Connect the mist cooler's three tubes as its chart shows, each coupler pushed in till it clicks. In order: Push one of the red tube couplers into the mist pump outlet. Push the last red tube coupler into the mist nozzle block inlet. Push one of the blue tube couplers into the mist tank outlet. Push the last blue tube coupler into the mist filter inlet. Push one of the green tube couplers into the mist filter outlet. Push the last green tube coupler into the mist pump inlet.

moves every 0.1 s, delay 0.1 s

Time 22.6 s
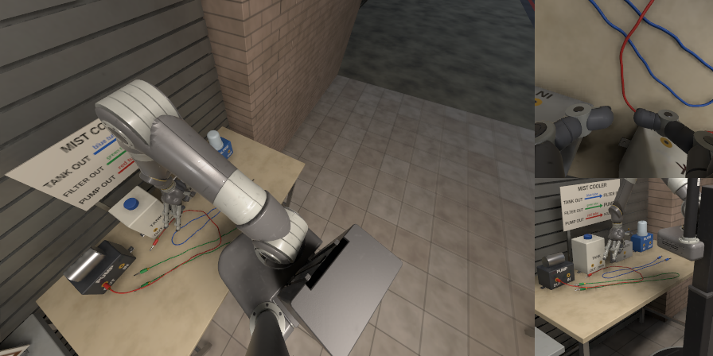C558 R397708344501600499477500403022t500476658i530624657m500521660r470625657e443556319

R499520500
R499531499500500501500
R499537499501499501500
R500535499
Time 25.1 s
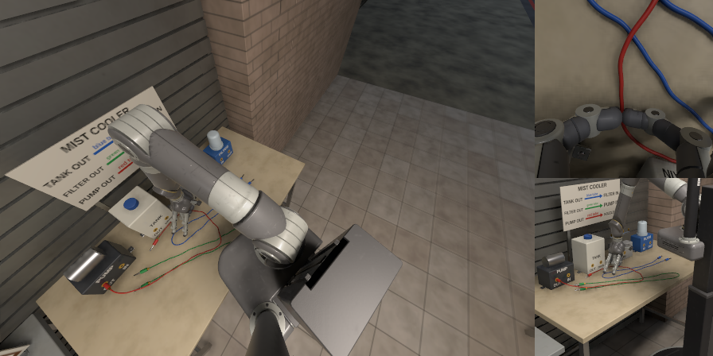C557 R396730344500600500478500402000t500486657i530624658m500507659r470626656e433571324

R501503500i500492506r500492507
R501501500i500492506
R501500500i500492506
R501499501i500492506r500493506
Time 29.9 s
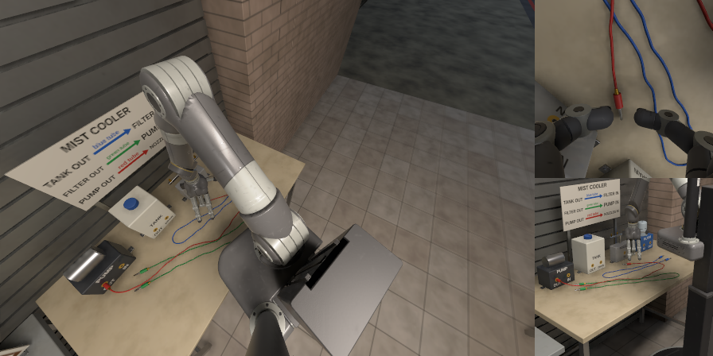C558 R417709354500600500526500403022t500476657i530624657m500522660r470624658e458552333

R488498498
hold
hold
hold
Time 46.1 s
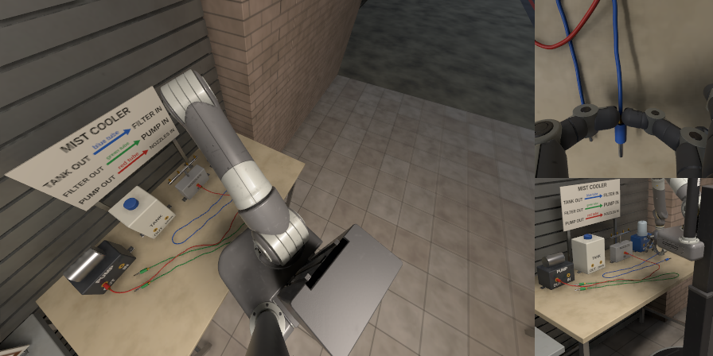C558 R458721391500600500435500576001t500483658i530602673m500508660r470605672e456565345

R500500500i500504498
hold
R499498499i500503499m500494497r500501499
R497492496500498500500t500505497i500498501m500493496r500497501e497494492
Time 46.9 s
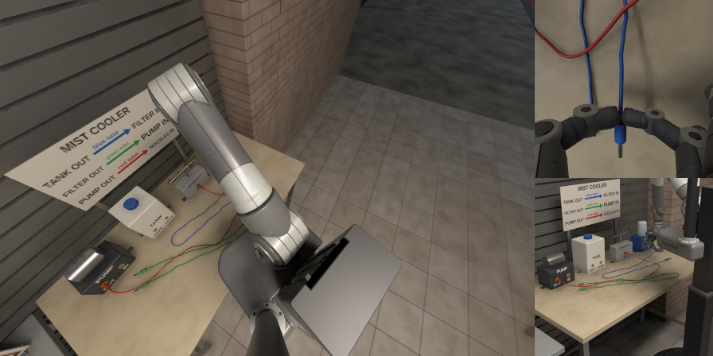C558 R453711383500600500424500565001t500483658i530602673m500507660r470599674e455555335

R472478456500476500500t500506497i500495502m500490495
R470484452500474499500t500507496i500495502m500489493r500498501
R469489451500474499500t500508496m500488493
R469495451499473500500t500509495m500486492
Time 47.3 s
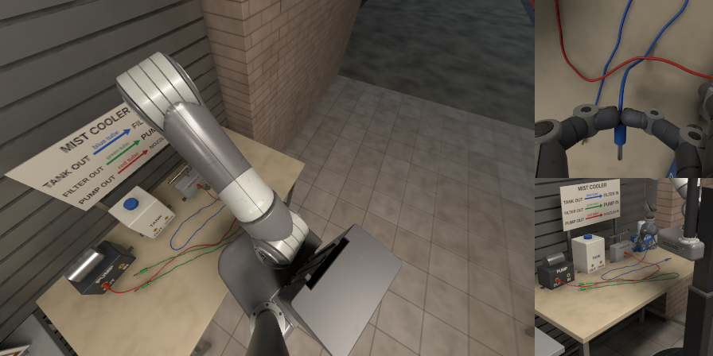C558 R441704365500600501407500536000t500484658i530597675m500507660r470596676e455548323

R469499450499473500500t500510495m500485491r500499500
R469500450500473500500i500499501
R469500450500473500500e489497471
R469500450499474500500m500485491
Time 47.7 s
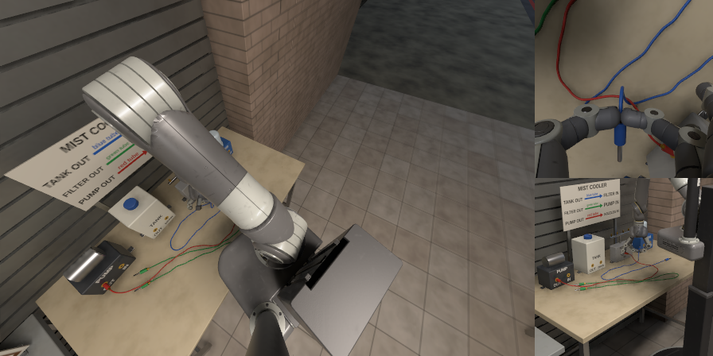C558 R428703342500600501400500494000t500484658i530595676m500506660r470595676e452544311

R469500450499474500500t500508496i500501500m500488493r500501500
R469501451499473500500t500506497i500504498m500491495r500504498
R469503451500473501500t500504498i500509495m500494497r500509496
R469508451500474501500i500512493r500512494
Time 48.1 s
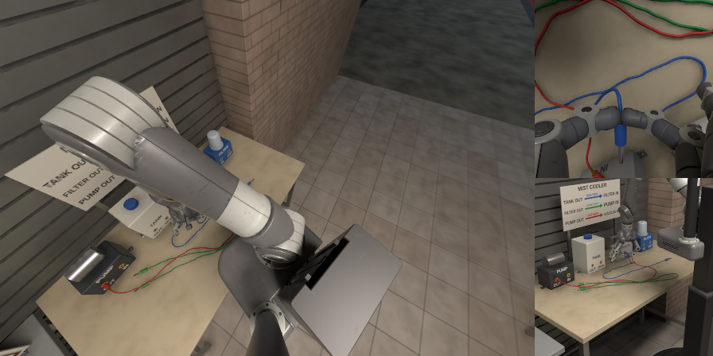C558 R414704320500600500411500454000t500484658i530597675m500507660r470597675e447544299

R470513452499475500500i500512493r500512493
R473516456499477500500
R476518463500480501500m500493496r500505497
R478519476500485501500t500505497m500492495r500501499e481519487
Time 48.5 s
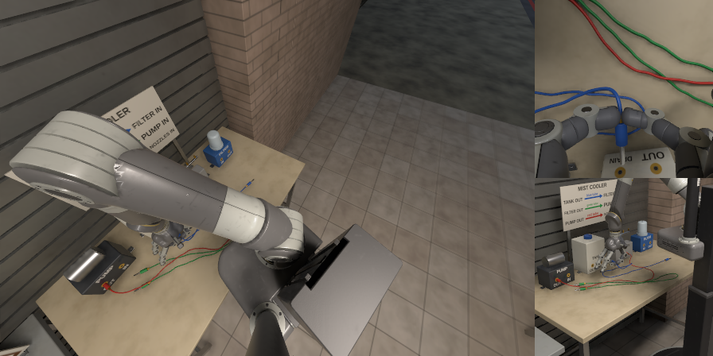C558 R400711298500600500437500422000t500484658i530610668m500507661r470611668e438551287

R480519490500491501500t500506497i500499501m500491495r500499501
R483518501i500498502m500490494r500497502
R488514506499499500500t500507497i500495503r500495503
R494507505t500507496i500495503m500489493r500494503
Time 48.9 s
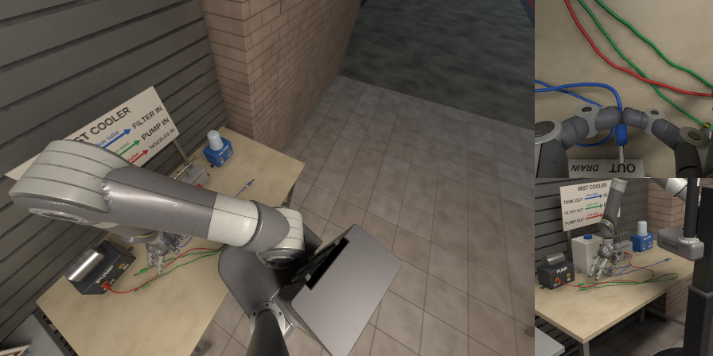C558 R392719296500600500444500417000t500484658i530609669m500507661r470608669e431559286

R498502502500500501500t500505497i500494503m500492495r500493504
Ri500493504r500492504
Ri500493504r500492504
Rt500504498i500494503m500492496
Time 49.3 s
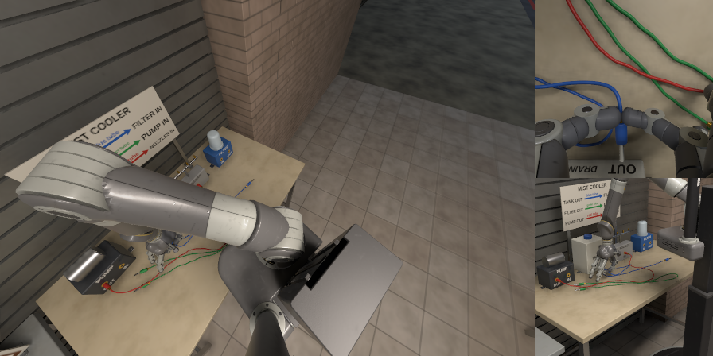C558 R391719297499600500444500417000t500484658i530601674m500507661r470599674e431560287

R499500500i500499500m500493496r500501500
R493499504498500497500i500504498r500505498
R486498509495501493500i500506497r500507497
R479499513494501491500i500506497r500505497
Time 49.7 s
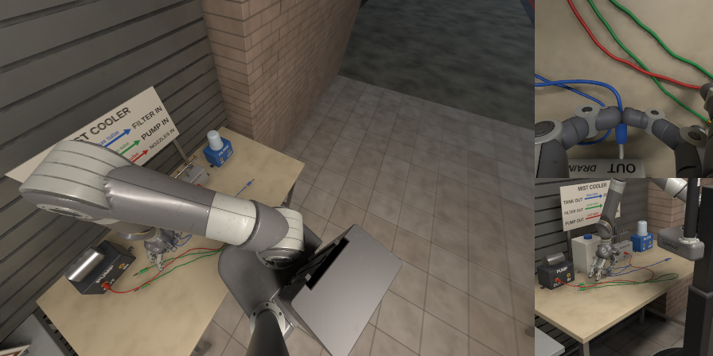C557 R389719298502600498444500417000t500484658i530601674m500507661r470601674e430561288

R477499514494500491500i500504497r500504497
R480499512496500494500i500505497r500504497
R484500511i500505497r500505497
R488500508
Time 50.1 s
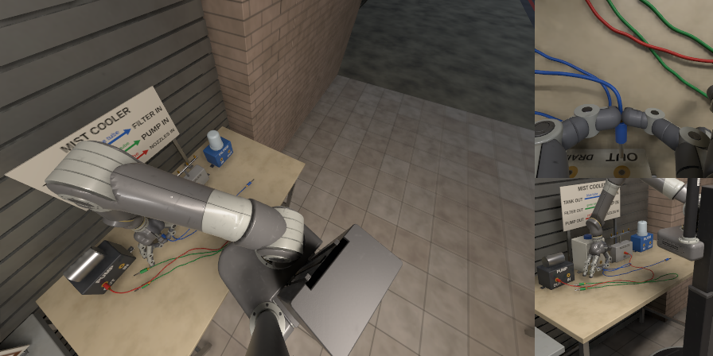C558 R381719303513599491444500417000t500484658i530607670m500507661r470606670e426568295

R491500506501500501500i500501500r500501500
R493500504503497506500i500499501r500499501
R493499504505495509500r500499501
R495498503504496506500i500501499
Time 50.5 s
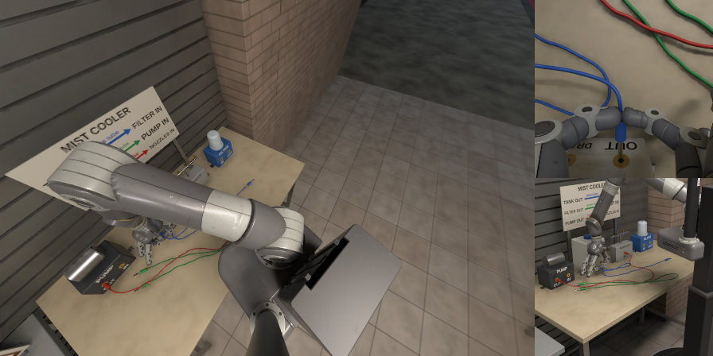C558 R377719305508600495446499416000t500484658i530609669m500507661r470608669e425569296

Ri500501499m500493496r500501499
Rt500505498i500500499m500492496
Rt500505497i500499500m500491495
Rt500506497r500499500
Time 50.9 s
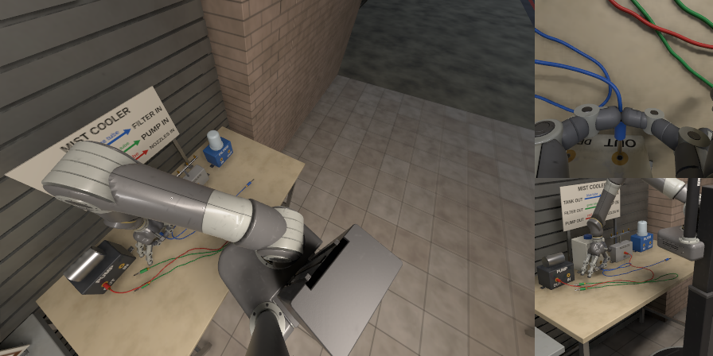C558 R377719306505600497448500415000t500484658i530608669m500507661r470609669e426567294

R496498502i500499501m500490494
R501498499501500502500t500507496i500498501m500489493r500498501
R506498496501501503500t500508496i500497502m500488493r500498502
R511498492502502504500i500497502m500488492r500497502
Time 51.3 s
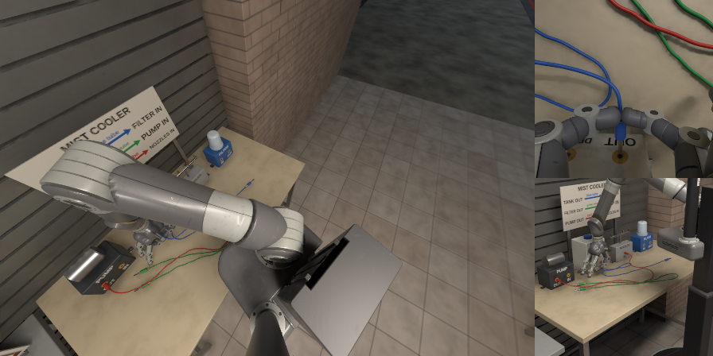C558 R378719305503600498447500415000t500485658i530607670m500506661r470607670e427566293

R513498491504502505500i500495503r500494503
R508498494503501504500t500507496i500493504m500489493r500493504
Rt500506497i500492504m500491494r500493504
Rt500505497i500494503m500491495r500494503
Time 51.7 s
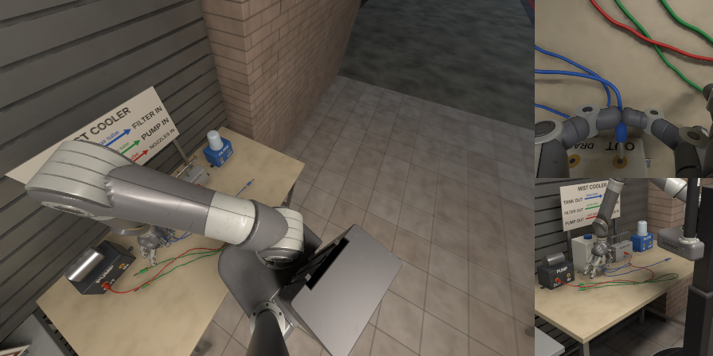C557 R382718303497600502445500416000t500485658i530601673m500507661r470601673e429562290

Ri500496502
Ri500497501r500497501
R500500500
R497502503
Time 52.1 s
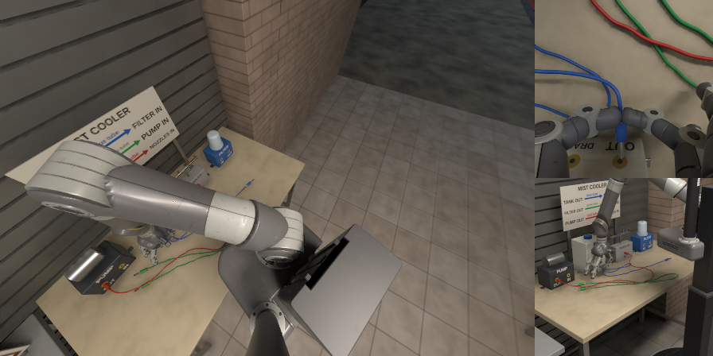C558 R382718302497600501445500416000t500485658i530595676m500507661r470595676e429562290

R494504506
R493505506
R494505505
R494503503
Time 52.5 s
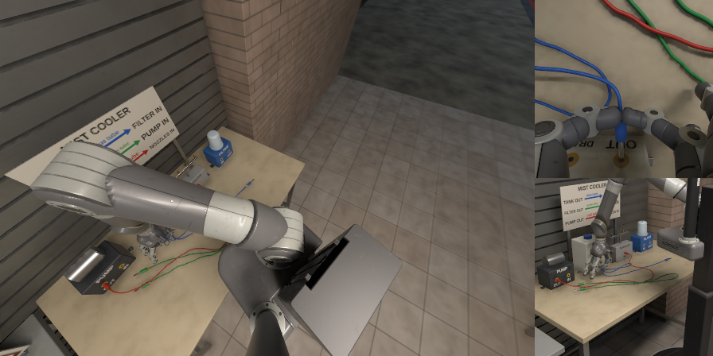C558 R379720304497600501445500416000t500485658i530594676m500507661r470595676e428564291

R495502502
R496501502
R498500502
R498498502
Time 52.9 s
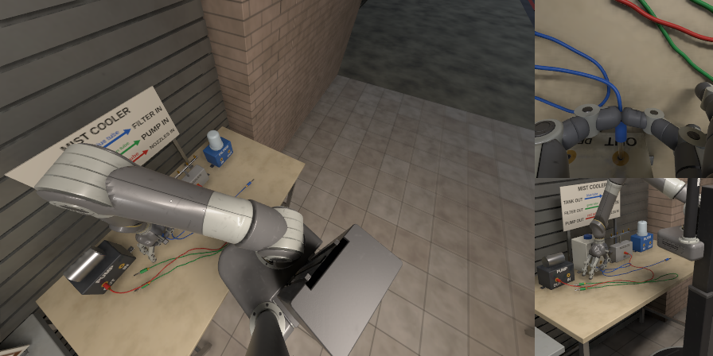C558 R377721306497600501445500416000t500485658i530594676m500507661r470595676e427566291

R498496501501499501500
R498494500502497503500
R498494499502496504500
R499496500
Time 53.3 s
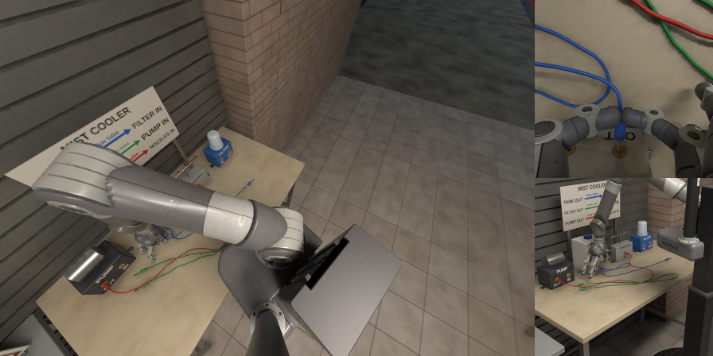C558 R376719306495600503448500415000t500484659i530594676m500507661r470595676e427565291

R499499500500499501500
R500500500500499500500
hold
hold
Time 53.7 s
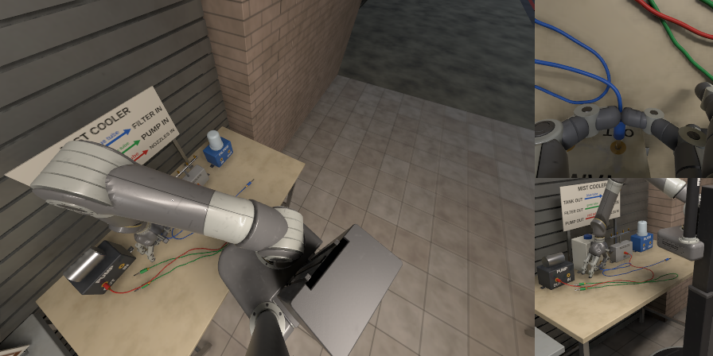C558 R376718306493600503450500414000t500484659i530594676m500506661r470595676e428564291

hold
Rt500507496m500490494
Rt500508496m500488493
Rt500509495m500488492
Rt500508495m500489493
Rt500506497m500491495r500499501
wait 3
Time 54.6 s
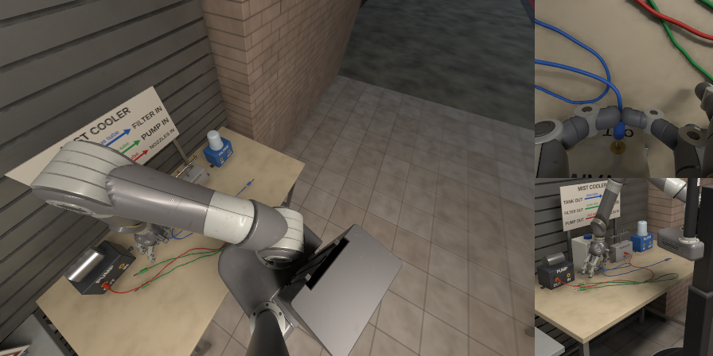C558 R376718306493600503450500414000t500484659i530594676m500506661r470594677e428564291

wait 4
R496499503502496503500t500507496m500490494r500501499
R492499506504493506500t500508495m500489493
R489499507503495505500t500509495m500488492
R485498509t500510494m500486491
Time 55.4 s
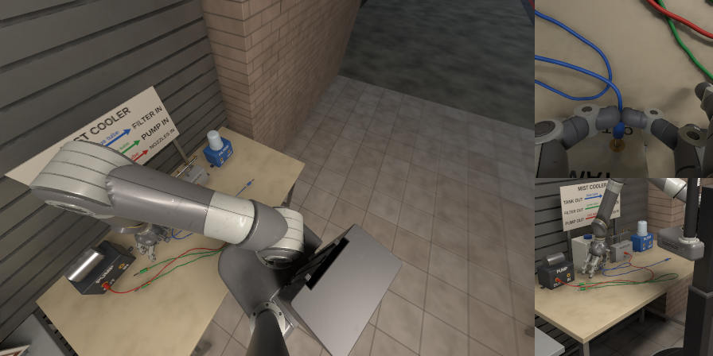C558 R375719307490599505454500411000t500484659i530594676m500506661r470594676e428563291

R484498510t500512493m500484489
R481497511501499502500t500513492m500482488
R476497514t500514491m500480486e497506503
R473497516t500515491m500478485e497506504
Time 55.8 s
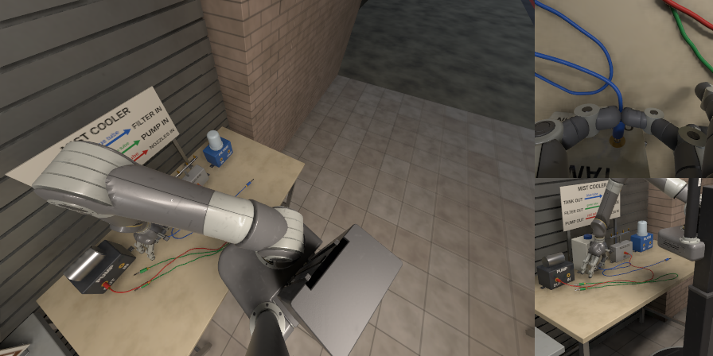C557 R372719309490599506455500411000t500484659i530594676m500506661r470595676e426565292

R473496516e497505505
Re498503505
hold
R482498511
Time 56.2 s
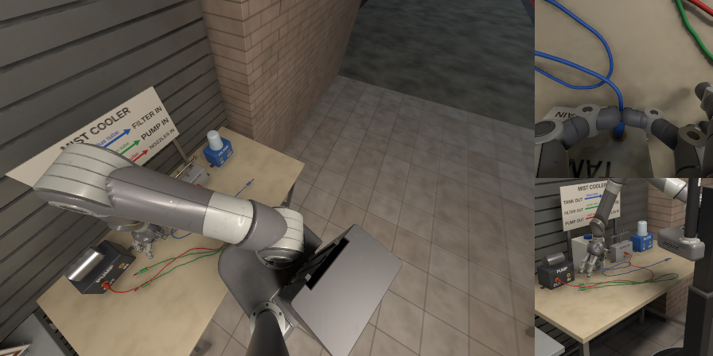C557 R370718310489599506454500411000t500485659i530594676m500507661r470595676e426565292

R488498507
R494499503
R498500501
R500500500
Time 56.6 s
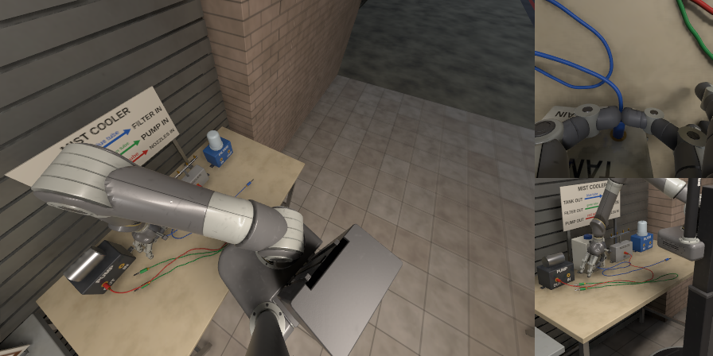C557 R371718309488599507455500411000t500485659i530594676m500507661r470595676e427565291

R500500500
R500500500
hold
hold
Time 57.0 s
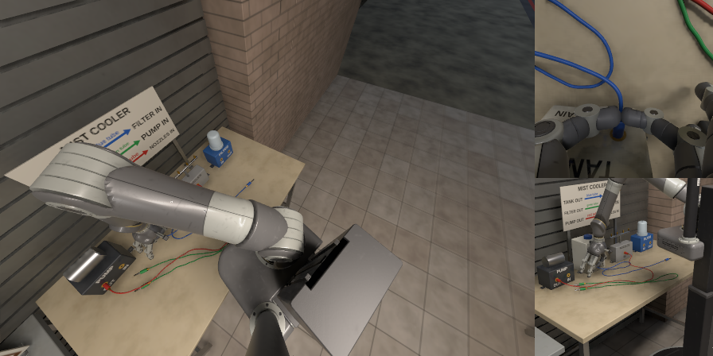C558 R371718309487599507455500411000t500485659i530594676m500506661r470595676e428564290

hold
R503500498
R506500496t500510493i500508496m500486489r500508496
R510499493t500500497i500520489m500502496r500517491
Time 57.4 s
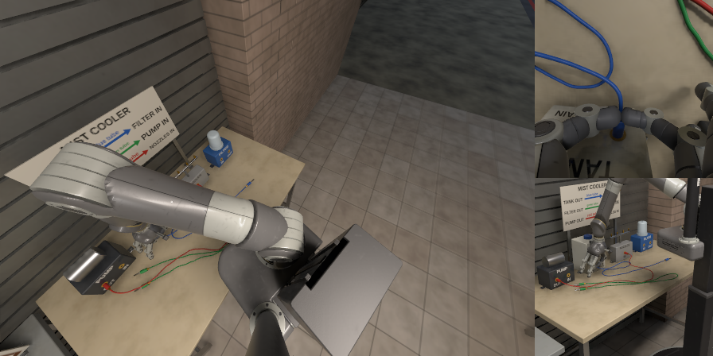C558 R372718309487599507456500410000t500484659i530595676m500506661r470595676e428564290

R514496491499500499500t500493499i500524486m500514499r500523486
R517488490499500498500t500491499i500520487m500516500r500519487
R516481492499500497500t500491500i500513490r500514489
R518479497498503497500t500496500m500506501r500508493
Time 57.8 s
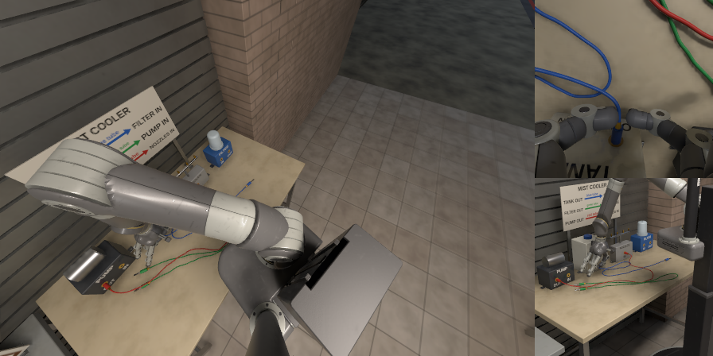C558 R376716306488599506456500410012t500480658i530618663m500516659r470616664e430561289

R522479505498507497500
R530484517499513497500
R536490529499519498500e514486507
R539493536499523499500
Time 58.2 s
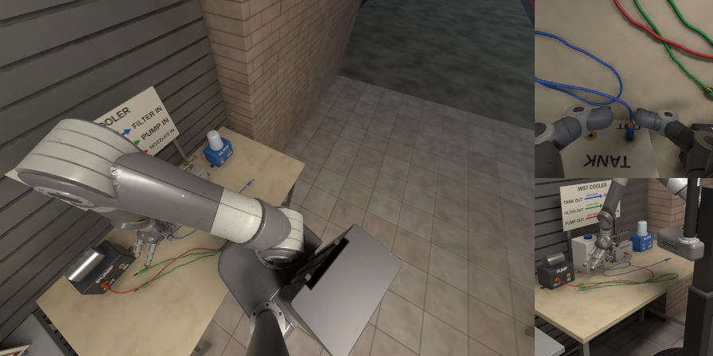C558 R387707308493600505446500416022t500476657i530625657m500522660r470624657e437552290

R542494539499525498500
R543497540499526498500
R543499539499526499500
R543500540499525499500
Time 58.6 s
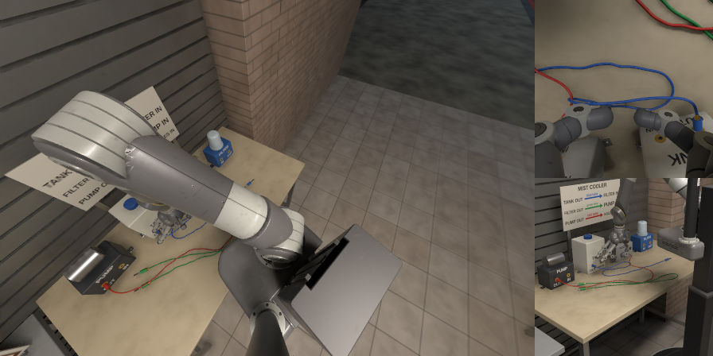C558 R405705325496600505419500442022t500476658i530625657m500522660r470624657e444547298

R543499540499525499500
R543499540499525499500
R544500539499525499500
R543501540499526500500e513500525
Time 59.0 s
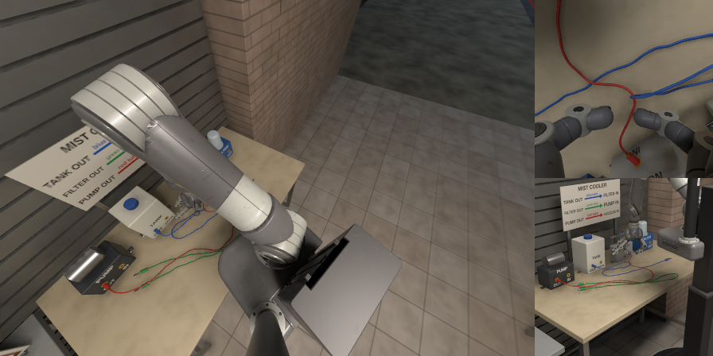C558 R424705342499600504402500478022t500476658i530625657m500522660r470624657e451545310

R543500540499526500500
R543500539499525499500
R544501540499525500500
R544504540499525500500
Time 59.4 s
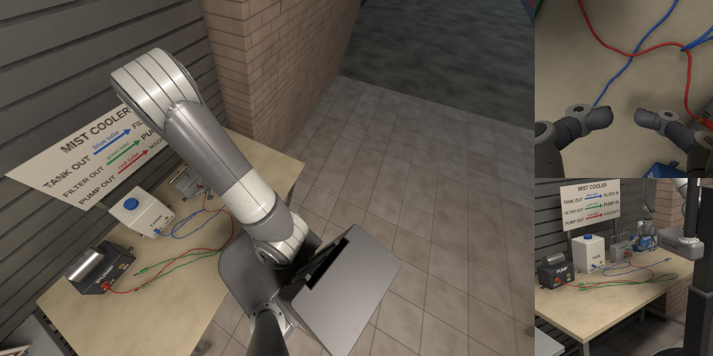C558 R444705360500600502402500518022t500476658i530625657m500522660r470624657e457545321

R543506539499525500500
R539506536499523500500
R535507532499520500500
R527506524500515500500e507509517
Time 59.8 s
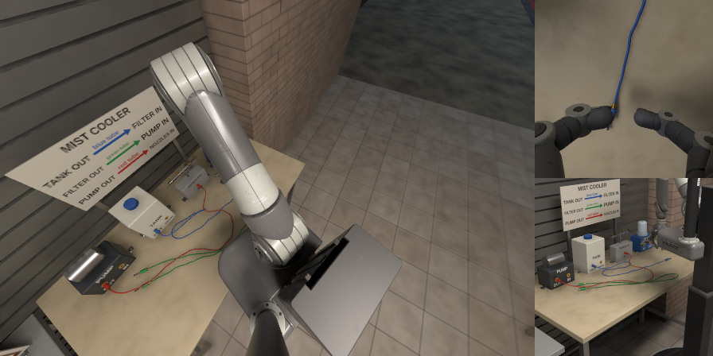C558 R463707377500600500415500553022t500476658i530625657m500522660r470624657e465549335

R517504515500510500500e503506510
R507501507501505500500e501503504
R502500502
hold
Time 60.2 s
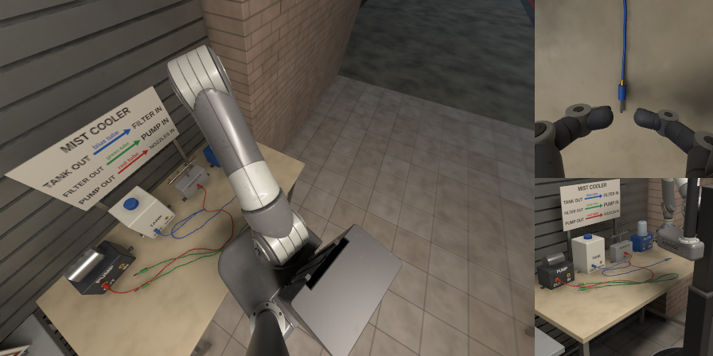C558 R471709385500600499426500567022t500476658i530625657m500522660r470624657e467552340

hold
R498509498
R497519497
R495530495500499500500
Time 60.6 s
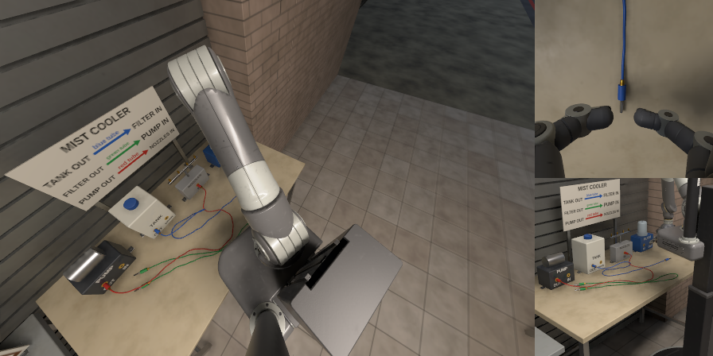C557 R471710385500600500426500567022t500476658i530625657m500522660r470624657e467552341

R494537494
R496535495
R498528498
R500519499
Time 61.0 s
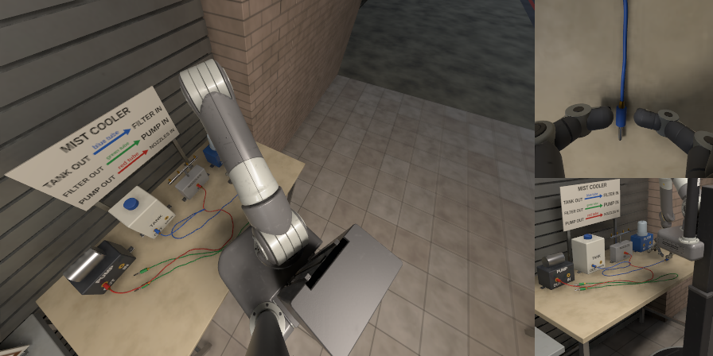C558 R469726382500600500425500566022t500476658i530625657m500522660r470624657e466565352

R500512499
R500506500
Rt500504501m500497501
Rt500505501m500496501
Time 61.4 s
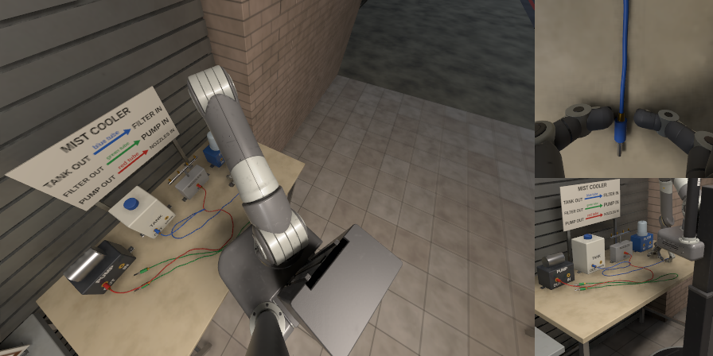C557 R469730383500600500425500566022t500476657i530625657m500522659r470624657e467566355

hold
Rt500503501m500496501
Rt500502501m500496501
Rt500502501
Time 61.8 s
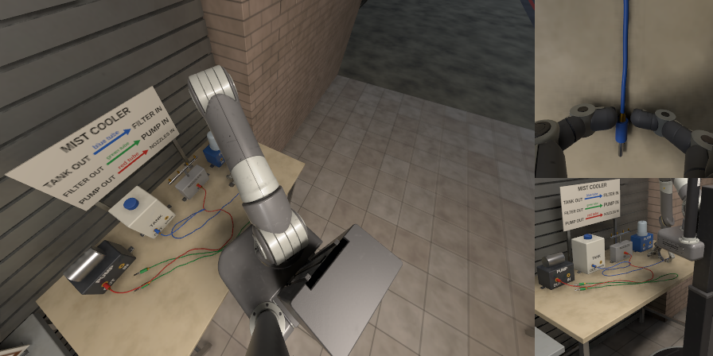C557 R469730382500600500425500566013t500481657i530625657m500517659r470624657e467566355

Rt500497501m500497501
Rm500497501
Rm500497501
Rm500497502
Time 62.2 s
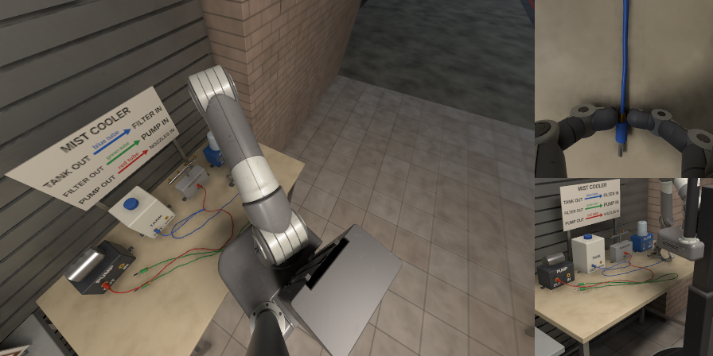C557 R469730383500600500425500566009t500481656i530625657m500513658r470624657e467566354

Rm500497502
Rt500500501m500501501r500500501
Rt500503500i500498502m500499499r500498502
Rt500504499i500493506m500496498r500493506
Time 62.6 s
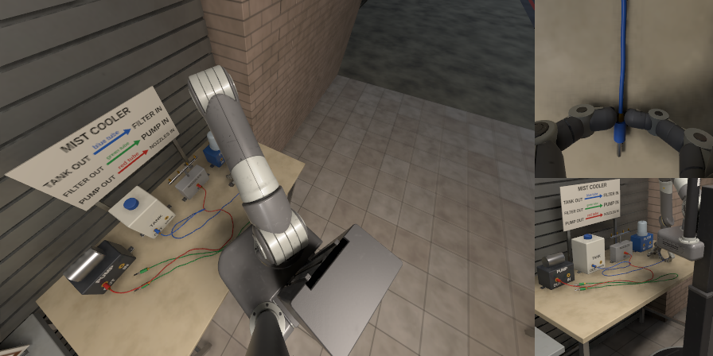C558 R469730383500600500425500566008t500480656i530625657m500511658r470625657e467566355

Ri500491508r500493506
R500501500t500503500i500491507m500495499r500492506
R500500499t500503500i500491507r500492506
R501499499t500504500i500489508m500496499r500492506
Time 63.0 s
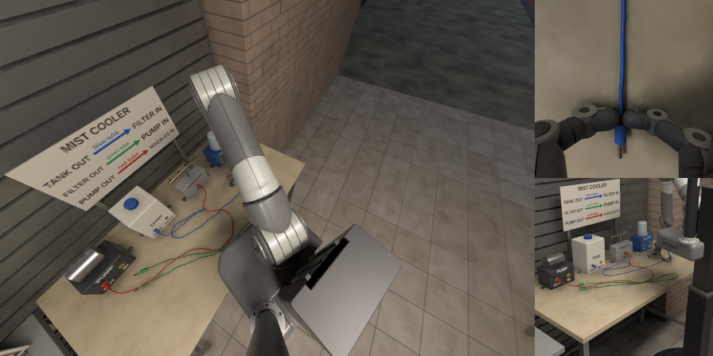C558 R468730383499600501425499566002t500483656i530619662m500509658r470619661e469566355

R502499498i500491507m500495498r500492506
R502498498t500504500r500492505
R502495498t500504499i500494504m500494497r500492505
R501491498r500492505
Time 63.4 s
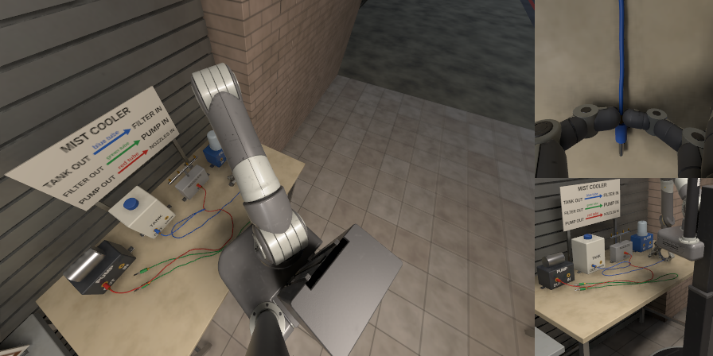C558 R468729383498600501425498566001t500484657i530613667m500509659r470613666e469565354

R500487499m500495498r500492505
R500484499t500502500i500497502m500497499r500492505
R501483500i500499501r500495503
R500489500i500501499m500497499r500501500
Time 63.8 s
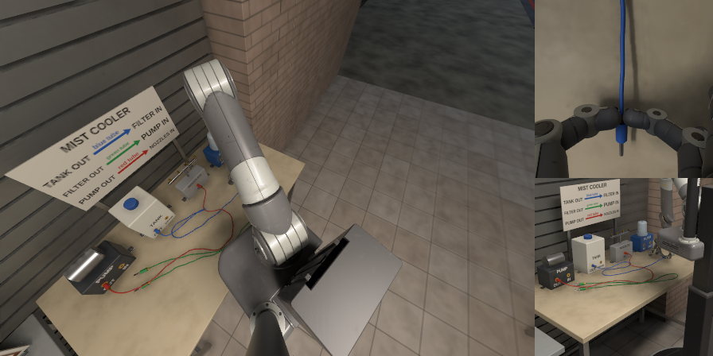C558 R469724382500600500425499566001t500484657i530607670m500509659r470603672e467561350

Ri500505497r500504498
Ri500506496r500504497
Ri500503498r500503498
R500500500500499500500t500503499i500503498m500495498
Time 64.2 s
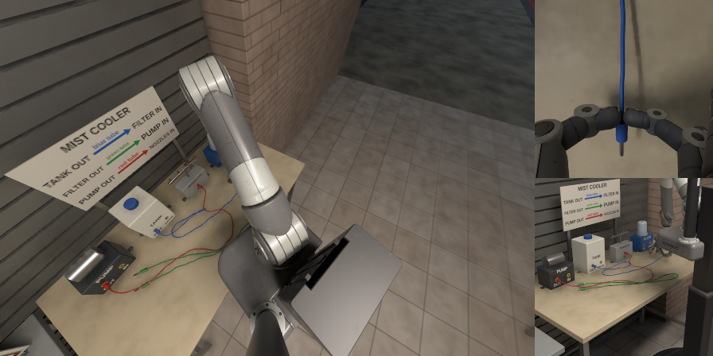C558 R469721382500600500425500566002t500484658i530612668m500510660r470604671e467559348

R498499503500494500500t500504498i500500499m500493497r500498501
R497499506500488500500i500498501r500493504
R495499510500481500500t500505498i500495503m500492496r500492504e498503501
R494499513500474500500t500506497i500492505m500491495r500493504e499504502
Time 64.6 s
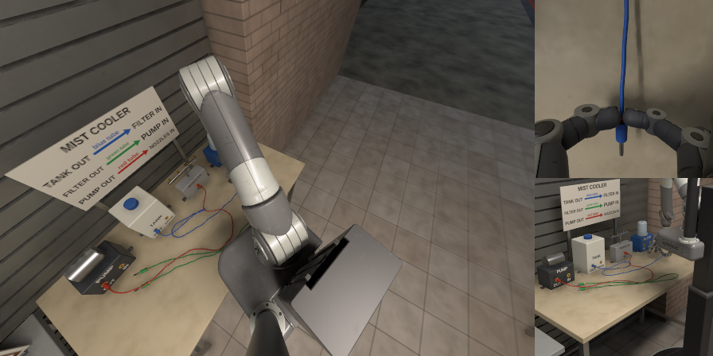C558 R468721384500600500417500556001t500484658i530611668m500509660r470602673e467560348

R493499514500469499500t500507496i500492505m500489494r500495502e503503505
R492499516501467499500t500508496i500493504m500488493e506503506
R492499517501466500500t500509495i500495503m500486492r500498501e507503507
R492499516500466500500t500510495i500496502m500485491e508504508
